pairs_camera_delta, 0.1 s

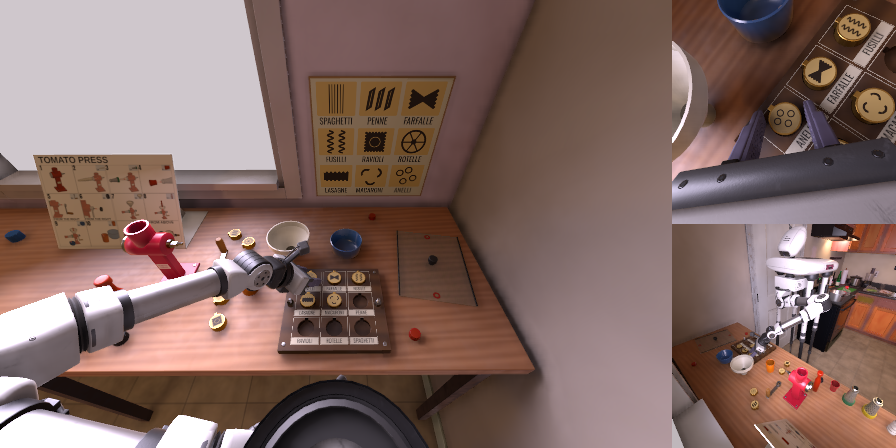R -75 148 680, 43 24 87, 74 46 -49, 47. Base. Head 0 43. Camera 610, 0 -73 -68

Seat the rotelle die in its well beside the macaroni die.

position x=-2 y=-18 z=-18 rotation rx=-0.5 ry=-2.0 rz=-1.5 | base forward=+0 left=+0 turn_left=+0.0 | head pan=-0.2 tilt=-0.1
